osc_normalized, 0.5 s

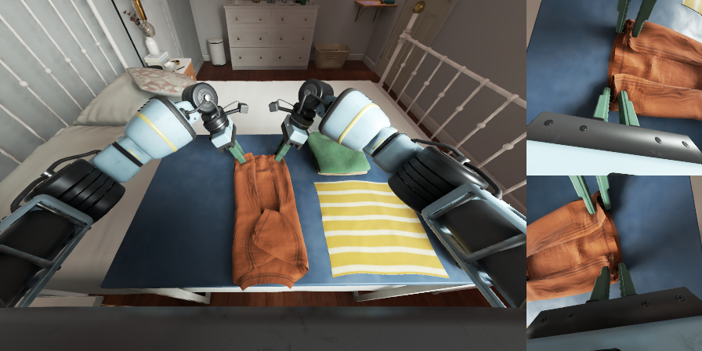R 628 -49 817, -16 42 -89, 99 6 -14, 16. L 619 71 817, -10 -43 -90, -99 -7 15, 17. Base. Head 0 52. Camera 212 0 1231, 62 0 -78, 0 -100 0

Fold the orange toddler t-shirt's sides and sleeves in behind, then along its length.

[-0.013, 0.001, 0.000, -0.008, -0.003, 0.003, 0.84, -0.016, 0.000, -0.008, -0.002, -0.001, 0.006, 0.85, 0.000, 0.000, 0.000, 0.000, 0.000]
